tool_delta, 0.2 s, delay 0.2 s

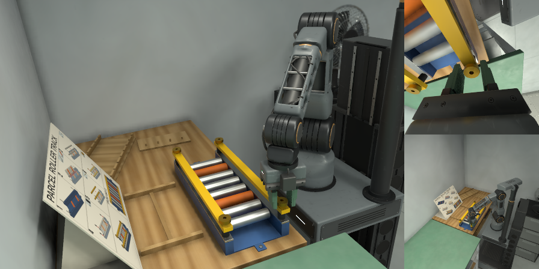R 157 517 707, 0 100 1, 99 0 13, 35. Base. Camera 616, -3 42 91, 100 8 0

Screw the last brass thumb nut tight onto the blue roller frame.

R500500500500500403500
